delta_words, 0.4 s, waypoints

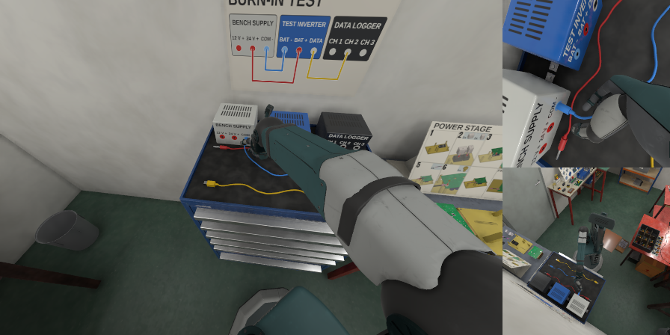R -16 429 463, -65 44 62, 58 81 4, 17, tips 14 24 124, 15 70 125, 7 43 73. Base. Head 55 50. Camera 1441, 0 76 64, 100 0 0

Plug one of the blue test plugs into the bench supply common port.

R left 17 near 3 tipaway 6 ccw 24 tipright 14 close 1t500498500i500502500m500501501 B500500500 E499500
